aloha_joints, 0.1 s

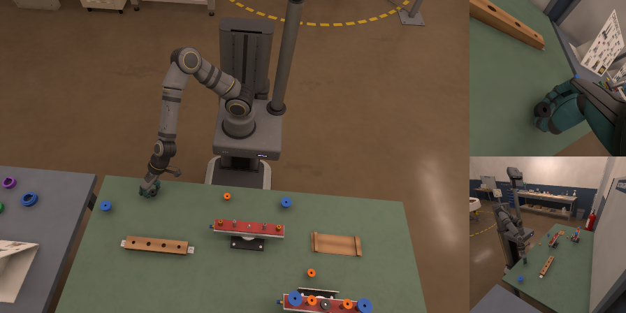R joints 95 42 58 120 75 -27 -96, 395 -304 16, 0 0 -100, 72 -70 0, 24, tips 13 21 104, 18 58 105, 3 57 105. Torso joints 536. Base. Camera 900 58 1109, -54 -5 -84, -11 99 1
[1.659, 0.731, 1.006, 2.096, 1.306, -0.472, -1.677, 0.30, 0.013, 0.021, 0.104, 0.018, 0.058, 0.105, 0.003, 0.057, 0.105, 0.536, 0.000, 0.000, 0.000]

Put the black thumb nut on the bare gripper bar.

[1.685, 0.658, 1.048, 2.107, 1.438, -0.455, -1.761, 0.11, 0.014, 0.031, 0.102, 0.018, 0.050, 0.103, 0.004, 0.053, 0.104, 0.536, 0.000, 0.000, -0.001]
